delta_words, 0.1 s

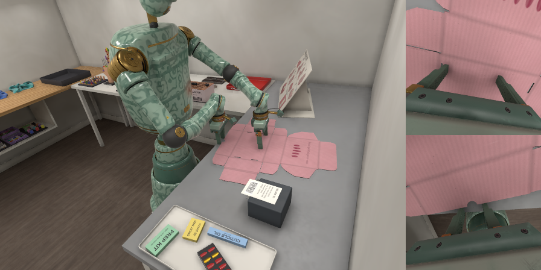R 9 657 1010, 2 100 6, -43 6 -90, 41. L 209 655 964, 7 100 -3, -40 0 -92, 110. Base. Camera 671, -7 52 85, 99 13 0

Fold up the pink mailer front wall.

R right 4 up 1 near 3 ccw 3 tipright 1 open 1 L left 1 down 9 away 1 tipaway 0 open 1 B500500500
